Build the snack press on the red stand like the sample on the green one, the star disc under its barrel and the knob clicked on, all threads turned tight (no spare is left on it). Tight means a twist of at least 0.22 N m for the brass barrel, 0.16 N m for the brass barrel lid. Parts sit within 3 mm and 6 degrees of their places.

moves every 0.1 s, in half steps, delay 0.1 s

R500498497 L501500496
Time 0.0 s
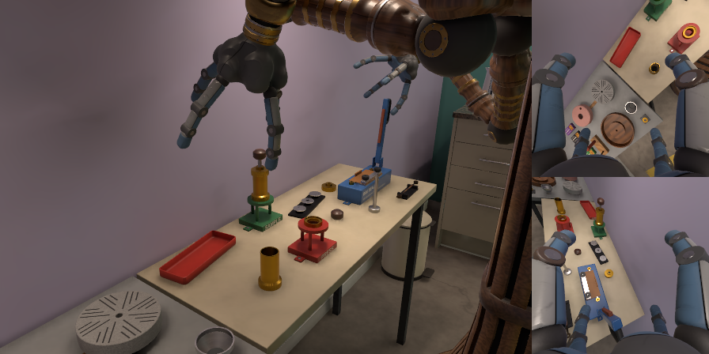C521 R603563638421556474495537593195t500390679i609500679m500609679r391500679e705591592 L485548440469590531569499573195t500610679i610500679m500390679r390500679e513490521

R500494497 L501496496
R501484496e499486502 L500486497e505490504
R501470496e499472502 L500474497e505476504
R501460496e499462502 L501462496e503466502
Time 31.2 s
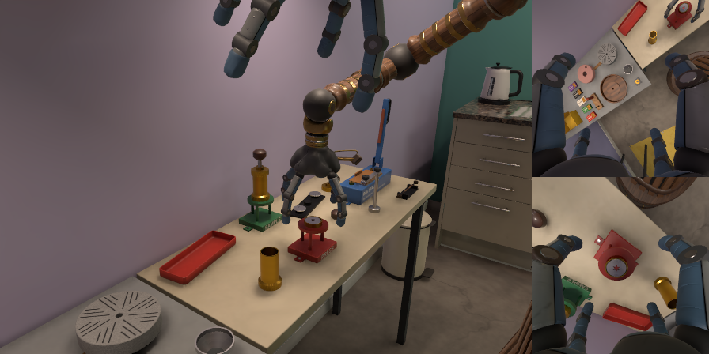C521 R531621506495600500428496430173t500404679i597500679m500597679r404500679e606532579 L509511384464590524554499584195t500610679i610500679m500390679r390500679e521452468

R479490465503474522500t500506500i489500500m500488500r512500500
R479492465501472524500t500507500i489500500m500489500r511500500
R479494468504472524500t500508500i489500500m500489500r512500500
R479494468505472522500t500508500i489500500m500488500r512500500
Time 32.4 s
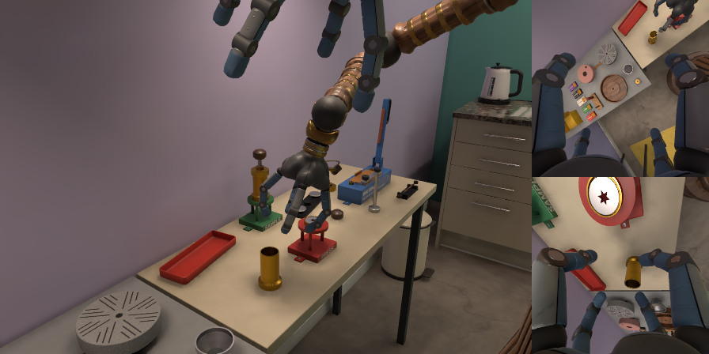C521 R513619484467594496491493401100t500435679i556500679m500555679r447500679e589522571 L509511383464590524554499584195t500610679i610500679m500390679r390500679e521452468

R475502467509472479500t500512500i494500500m500494500r506500500
R475502467507474478500t500513500i495500500m500496500r504500500
R477504468506474479500t500502499i497500499m500497499r502500499
R478508470507476482500t500506498i486500496m500487496r512500496
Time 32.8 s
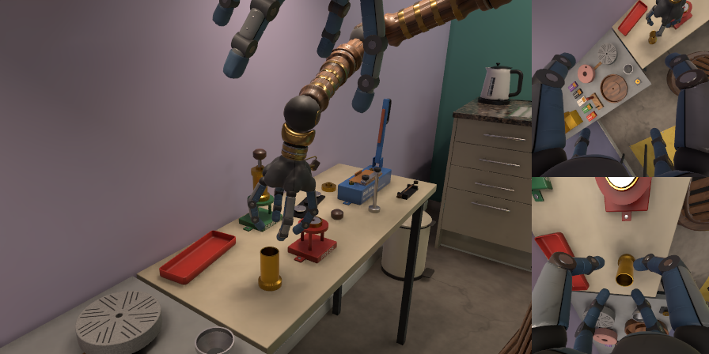C521 R507620476483599497512499401074t500450679i545500679m500544679r456500679e575515559 L509511383464590524554499584195t500610679i610500679m500390679r390500679e521452468

R480510471505480484500t500503500i499500500m500499500r501500500
R485512478503484487500r498500501
R490516484502486491500t500503501e482502455
R495518491502490494500
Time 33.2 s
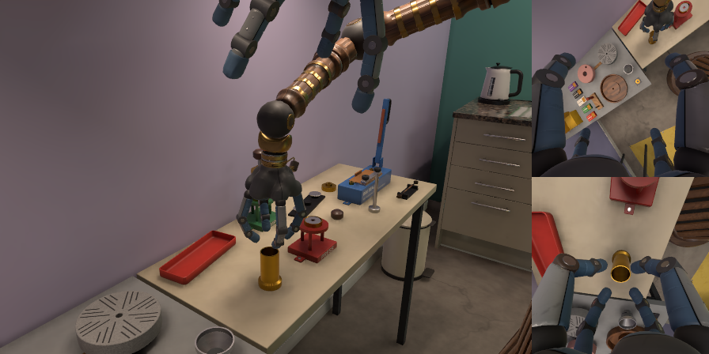C521 R503623470497600499528500404065t500455679i540500678m500540678r460500678e568514546 L508511383464590524554499584195t500610679i610500679m500390679r390500679e521452468

R498514496501494498500i501500500
R502510501500498500500m500501500
R503504502
hold
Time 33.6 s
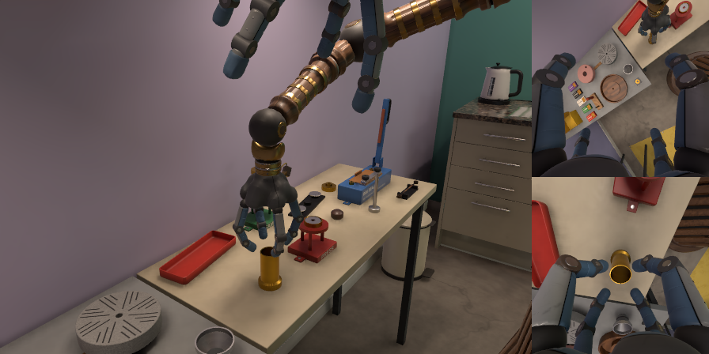C521 R502627469500600500534500406065t500457679i542500679m500542679r458500679e566515541 L509511383464590524554499584195t500610679i610500679m500390679r390500679e521452468

hold
hold
hold
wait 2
R504514501
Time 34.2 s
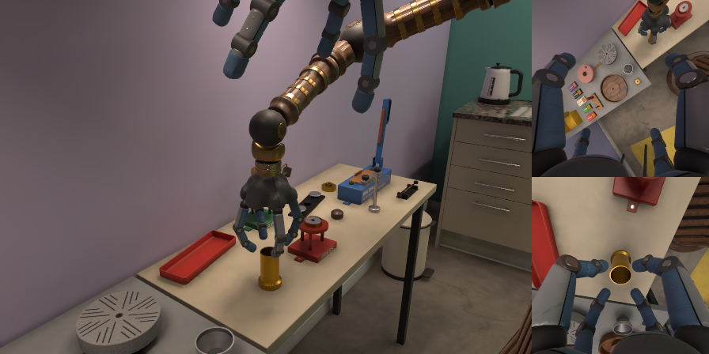C521 R502627469500600500533500406066t500457679i543500679m500543679r458500679e566515541 L509511383464590524554499584195t500610679i610500679m500390679r390500679e521452468

R504530501
R504538498
R503536500
R503528502
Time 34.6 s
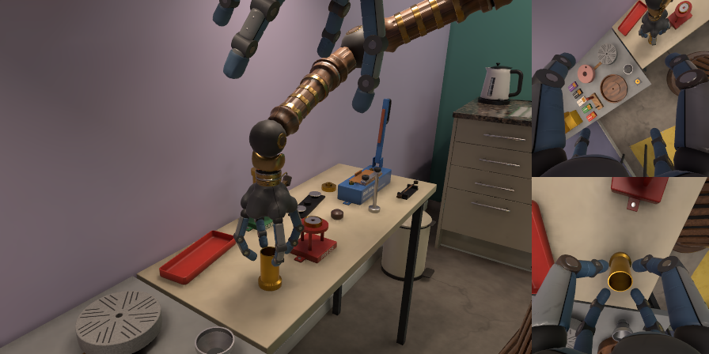C521 R502634469500600500533500406066t500457679i543500679m500543679r458500679e567519538 L509511383464590524554499584195t500610679i610500679m500390679r390500679e521452468

R503516502
R503506500e498500493
hold
hold
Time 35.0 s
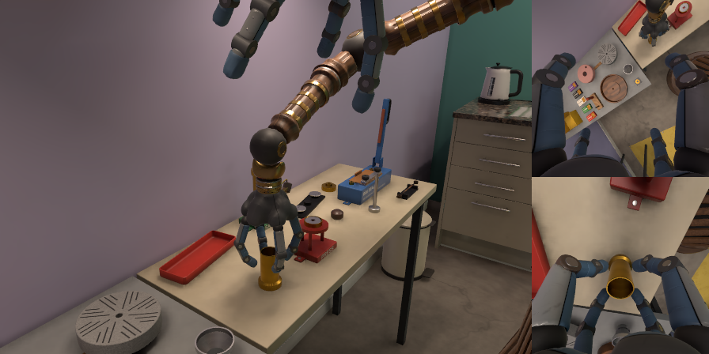C521 R502637469500600500533500406066t500457679i543500679m500543679r458500679e567521537 L509511383464590524554499584195t500610679i610500679m500390679r390500679e521452468

hold
Rt500503500i497500500m500497500r502500500
Rt500508500i491500500m500491500r508500500
Rt500512500i488500500m500488500r512500500
Rt500503499i495500498m500495498r505500498
Rt500513495i481500492m500481492r518500492
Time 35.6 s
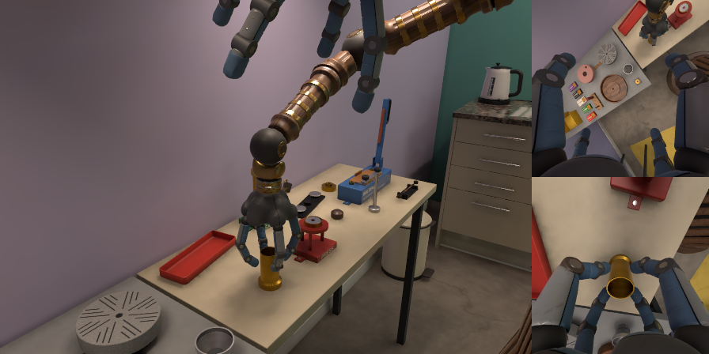C521 R502637469500600500533500406051t500465679i536500679m500536679r464500679e567521537 L509511383464590524554499584195t500610679i610500679m500390679r390500679e521452468

Rt500503500i497500500m500497500r503500500
Rt500507497i489500496m500489496r510500496
Rt500517491i475500486m500475486r525500487
Rt500524486i465500478m500465478r535500479
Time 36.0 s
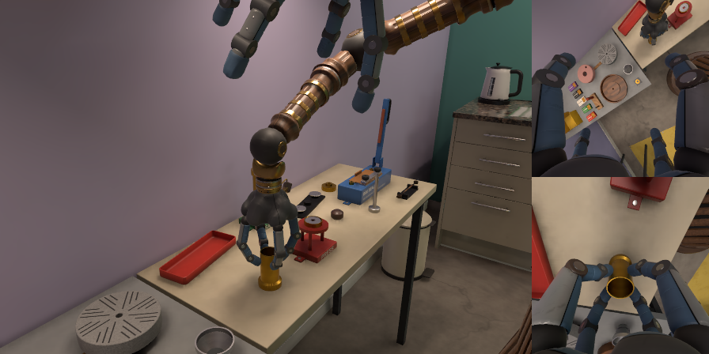C521 R502637469500600500533500406042t500469678i531500678m500531678r469500678e567521537 L509511383464590524554499584195t500610679i610500679m500390679r390500679e521452468

Rt500521489i469500482m500469482r531500482
R503492502r530500483
R503474502500496500500t500520489i470500483m500470483
R508454506500490500500
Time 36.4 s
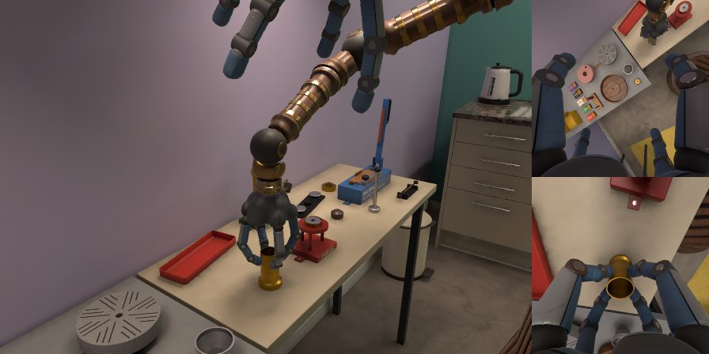C521 R502637469500600500533500406040t500470677i529500677m500530677r470500677e567521537 L508511383464590524554499584195t500610679i610500679m500390679r390500679e521452468

R518436522500480500500
R530424539500468500500t500519490m500471484r529500484e508450567
R542426554500458500500e513448577
R550436563498452499500e520454577
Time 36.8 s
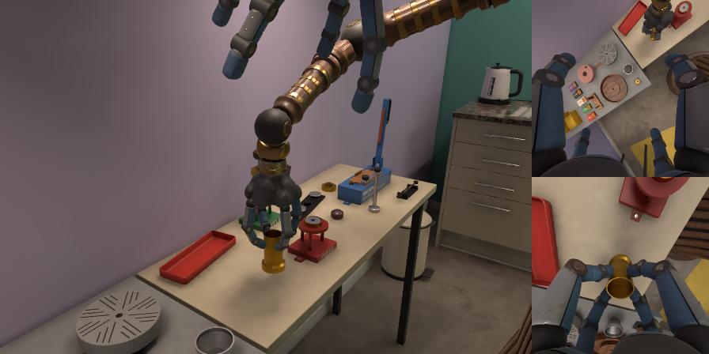C521 R505625473499600500547501412040t500470677i529500677m500530677r470500677e568513547 L508511383464590524554498584195t500610679i610500679m500390679r390500679e521452468

R553446565500448497500i471501484e527452578
R552450567501448498500e529454572
R553456568501448498500e535456572
R556460571500450497500e539456570
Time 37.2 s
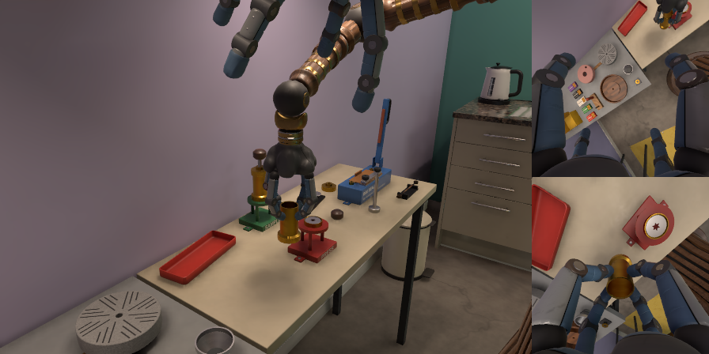C521 R516613487499600500577501436040t500470677i529500677m500530677r470500677e574502565 L509511383464590524554498584195t500610679i610500679m500390679r390500679e521452468

R556466571500454497500e542458567
R555474569500458500500e544462561
R547486560500468500500e541472551
R537498547500478497500
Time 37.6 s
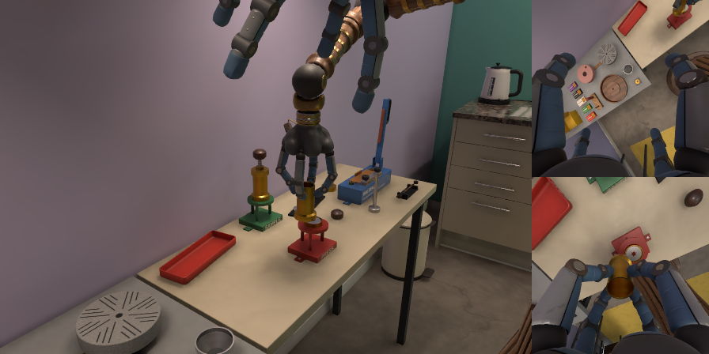C521 R528606502499600500594501467040t500470677i529500677m500530677r470500677e584493580 L509511383464590524554498584195t500610679i610500679m500390679r390500679e521452468

R523512526500486497500
R510518510501494498500
R503510500
R501500498
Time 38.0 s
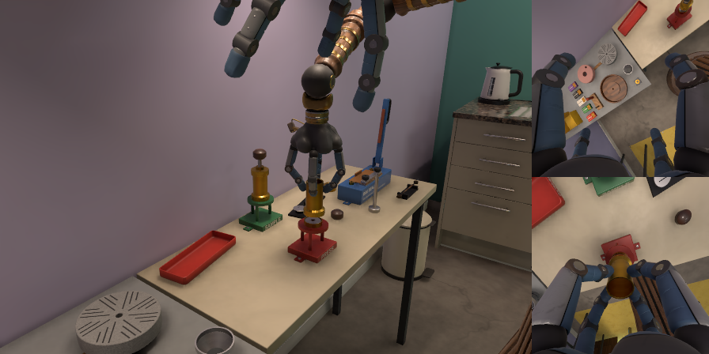C521 R533608509500600499598500479040t500470677i529500677m500530677r470500677e589492585 L509511384464590524554499584195t500610679i610500679m500390679r390500679e521452468

hold
R503496500
hold
R501502498
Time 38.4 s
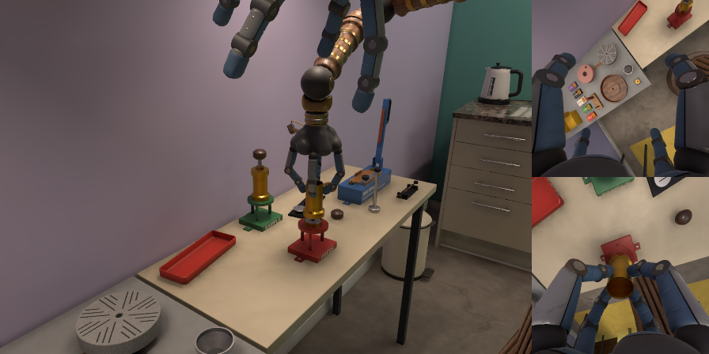C521 R533609509500600500598500478040t500470677i529500677m500530677r470500677e588492585 L509511383464590524554499584195t500610679i610500679m500390679r390500679e521452468

R501506498
R501508498
R501508498
R504508498
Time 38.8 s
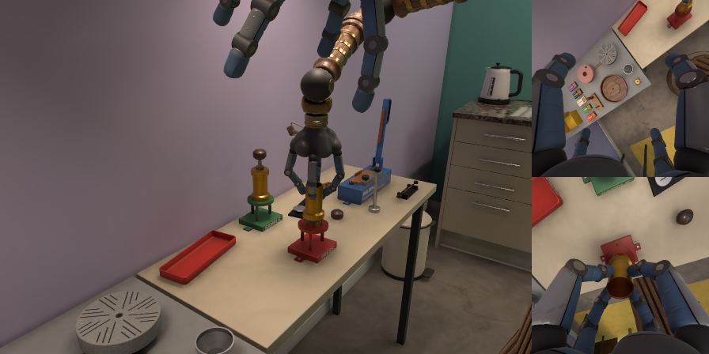C521 R533610509500600500598500478040t500470677i529500677m500530677r470500677e588494584 L509511384464590524554499584195t500610679i610500679m500390679r390500679e521452468

R504508498
R503508500
R503508500
R503506500
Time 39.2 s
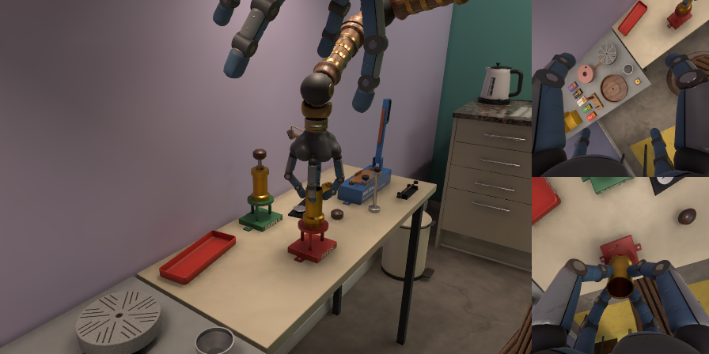C521 R533613509500600500598500478040t500470677i529500677m500530677r470500677e588495584 L509511383464590524554499584195t500610679i610500679m500390679r390500679e521452468

R501504498
hold
R503496500t500518491m499472484
hold
hold
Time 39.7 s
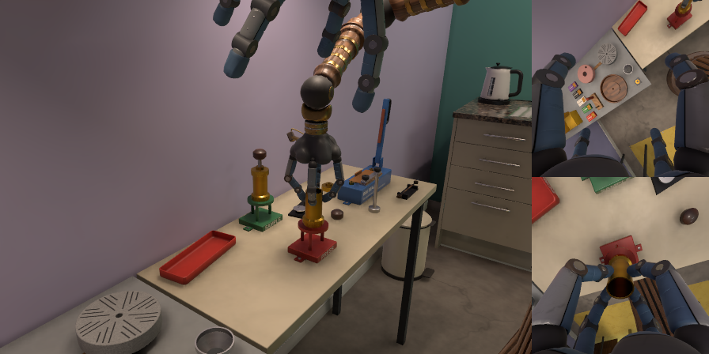C521 R533614509500600500598500478040t500470677i529500677m500530677r470500677e588496584 L509511384464590524554499584195t500610679i610500679m500390679r390500679e521452468

Ri471502484
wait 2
R503498500500540500500
R503498500500582500500
R503498500500596500500
R503498500500598500500i472501484r528501484e520540503
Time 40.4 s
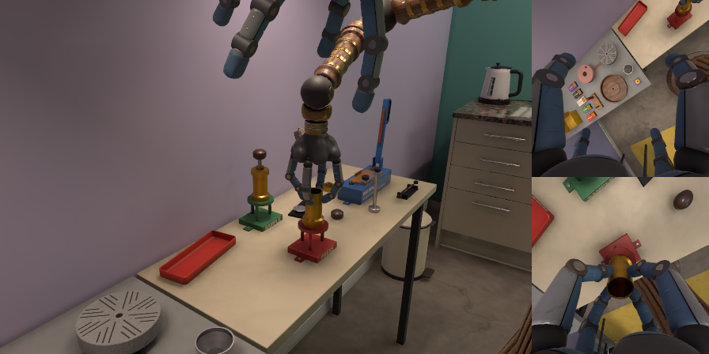C521 R533614509500600500587500450040t500470677i529500677m500530677r470500677e590500584 L509511383464590524554499584195t500610679i610500679m500390679r390500679e521452468

R503498500500600500500
R503498500500600500500
R503498500500600500500e522546497
R503498500500602500500
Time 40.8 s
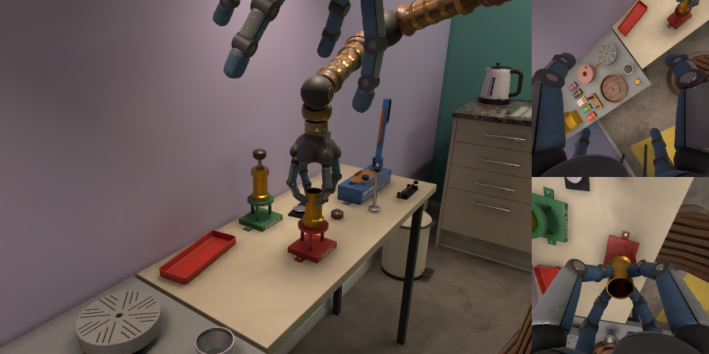C521 R533614509500600500528500404040t500470677i529500677m500530677r470500677e596510585 L509511383464590524554499584195t500610679i610500679m500390679r390500679e521452468

R503498500500602500500
R503498500500602500500e526550490
R503498500500602500500
R503498500500602500500
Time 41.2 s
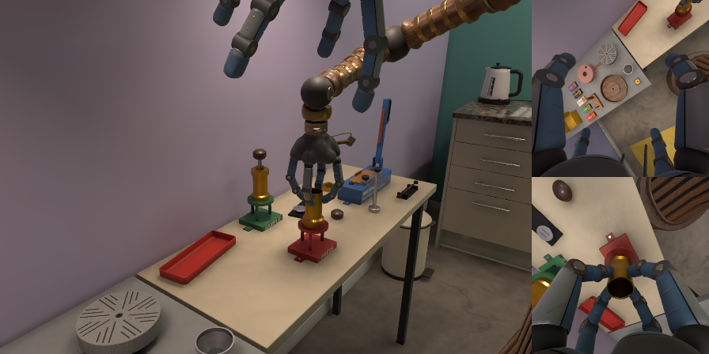C521 R533615509500600500452500412040t500470677i530500677m500530677r470501677e602521584 L509511384464590524554499584195t500610679i610500679m500390679r390500679e521452468

R503498500502602501500e527554483
R503498500502604501500
R503498500500606500500t500517492i473502485m499473485r527500485e529556477
R503498500499606502500
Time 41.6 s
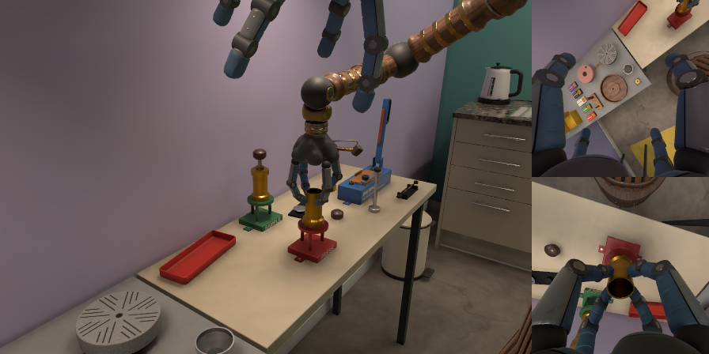C521 R533615509500600500404500472040t500470677i530500677m500530677r470501677e608534580 L509511383464590524554499584195t500610679i610500679m500390679r390500679e521452468

R503498500500606500500e529558467
R503498500500606500500
R503498500502606501500t500516492m499474486r526500486e529556457
R503498500502606501500i474502486
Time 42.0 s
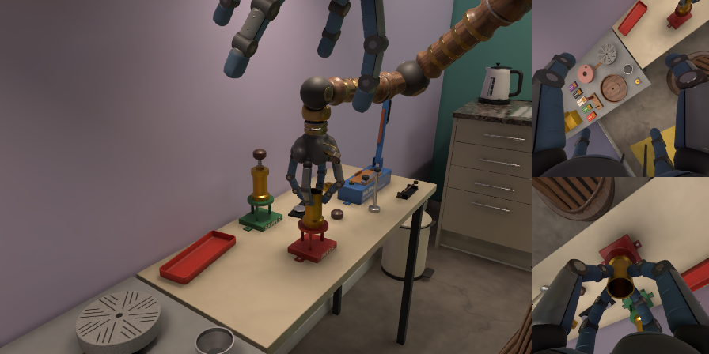C521 R533615509500600499414501551040t500470678i530500677m500530677r470500677e616547573 L509511383464590524554499584195t500610679i610500679m500390679r390500679e521452468

R503498500502606501500r525500486e527554450
R503498500502608501500t500515492i475502486m499475486
R503498500502594501500e519542451
R503498500502552501500m498475487r525500487
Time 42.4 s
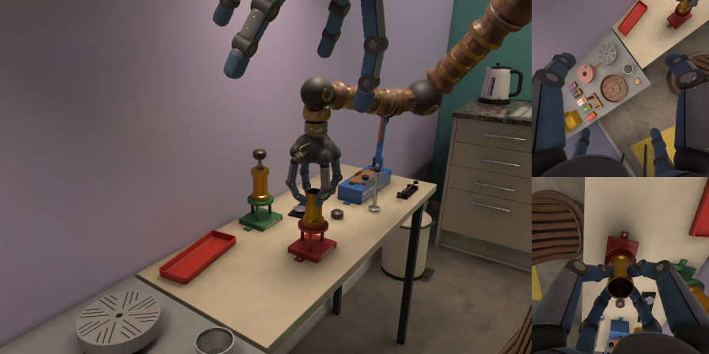C521 R533615509500600500479500598040t500470678i530500677m500530677r470500677e622560561 L509511383464590524554499584195t500610679i610500679m500390679r390500679e521452468

hold
hold
Rt500514493i476502488m499477488r523500488
R503500500t500507497i489501495m499489495r511500495
R503500500500496500500t500499500i500500501m500500501r500500501
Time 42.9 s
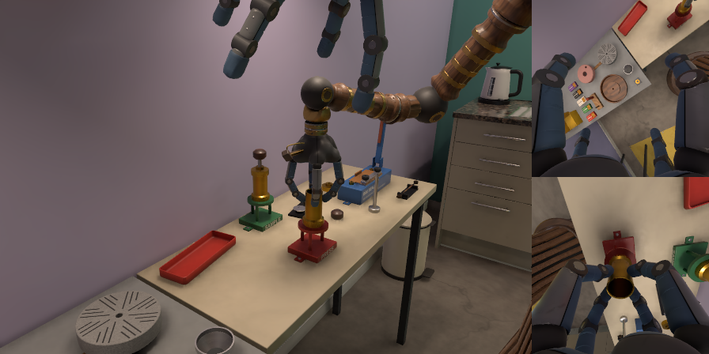C521 R533615509500600500503500600040t500470678i530500677m500530677r470500677e624563557 L509511383464590524554499584195t500610679i610500679m500390679r390500679e521452468

Ri501500500m500501500r499500500
R503500500500496500500t500499500i501500500m500501500r499500500
R503502500500488500500t500498499i502500499m500502499r498500499
R501500498500452500500t500497499i503500499m500504499r496500499
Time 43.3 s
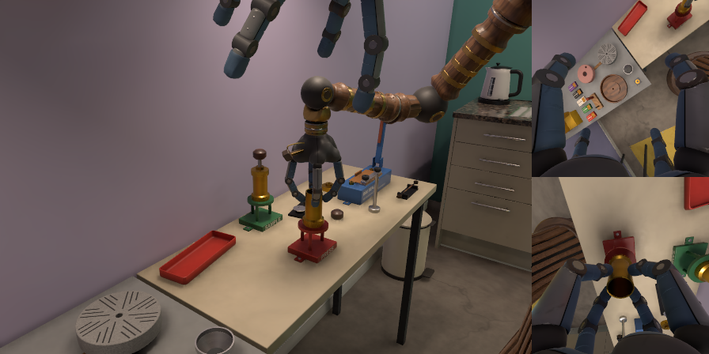C521 R533615509500600500501500600044t500468678i532500678m500532678r468500678e624562558 L509511383464590524554499584195t500610679i610500679m500390679r390500679e521452468

R501498498502414501500t500496500i503500500e474454551
R503498500502396501500t500498500i502500500r498500500
R502498501498394499500t500498501i503500501m500502501r498500501e469440555
R503498500498394499500t500498501i503500501m500503502r497500502
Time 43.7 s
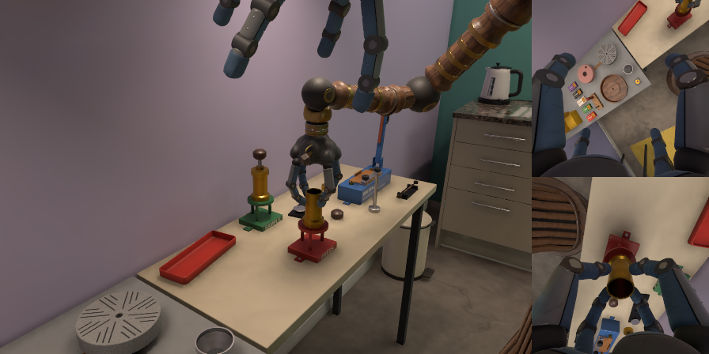C521 R533615509499600501448499586051t500464677i535500677m500535677r465500677e620555566 L509511383464590524554499584195t500610679i610500679m500390679r390500679e521452468

R503498500500394500500t500498501i503500501e467438545
R503498500498394499500t500498501m500502501r498500501
R502496501498394499500e464438535
R501498498500396500500
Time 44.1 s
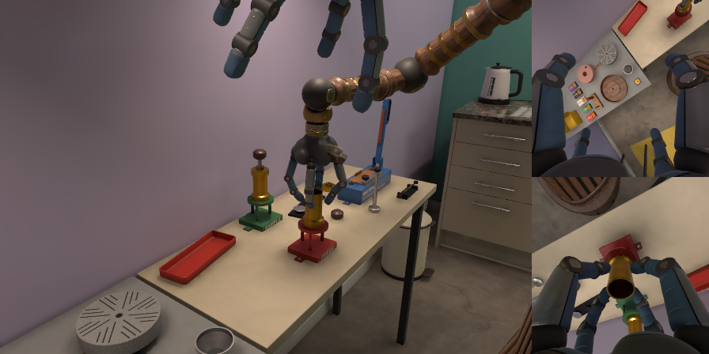C521 R533615509499600501402499521056t500462679i538500678m500538679r462500678e613541576 L509511384464590524554499584195t500610679i610500679m500390679r390500679e521452468

R501498498500396500500r499500500e466440524
R503498500498396499500
R502498501498398499500
R503498500500400500500e467444512
